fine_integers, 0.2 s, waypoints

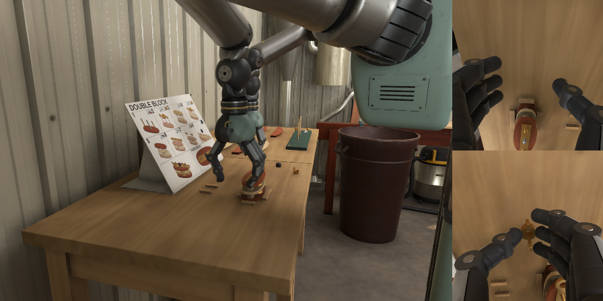R 513 -164 79, -4 -1 -100, -96 -27 4, 14, tips 0 -15 144, 23 13 146, 0 16 147, -23 13 146. L 352 209 121, -3 -1 -100, 97 23 -3, 59, tips 0 39 145, 23 -38 146, 0 -38 146, -23 -37 146. Base. Camera -8 820 361, 52 -82 -24, -85 -53 0
51332,-16423,7944,24866,-18756,-407,1409,0,-1542,14426,2303,1313,14593,0,1638,14694,-2303,1282,14567,35218,20895,12075,-19342,-24522,408,5896,0,3910,14475,2303,-3771,14628,0,-3757,14639,-2303,-3739,14630,0,0,0

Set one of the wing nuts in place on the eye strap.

47595,-12136,9828,27340,-14830,-343,7,0,-1141,14329,2303,1372,14565,0,1144,14571,-2303,1253,14557,35255,20956,12038,-19343,-24527,413,5946,0,3932,14461,2303,-3809,14631,0,-3794,14642,-2303,-3799,14607,-18,7,1
